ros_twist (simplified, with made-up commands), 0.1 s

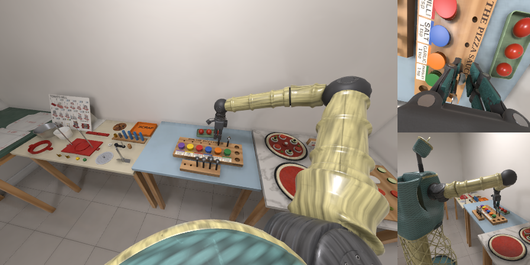R 689 -429 118, 0 1 -100, 82 -57 0, 23. Base. Head -24 41. Camera 127 -35 740, 69 -31 -66, -41 -91 0

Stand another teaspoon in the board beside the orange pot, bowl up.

twist: {linear: {x: 0.001, y: 0.002, z: 0.071}, angular: {x: 0.00, y: 0.00, z: 0.00}}
gripper: {position: 0.032}
cmd_vel: {linear: {x: 0.000, y: 0.000}, angular: {z: 0.00}}
head: {pan: 0.00, tilt: 0.00}
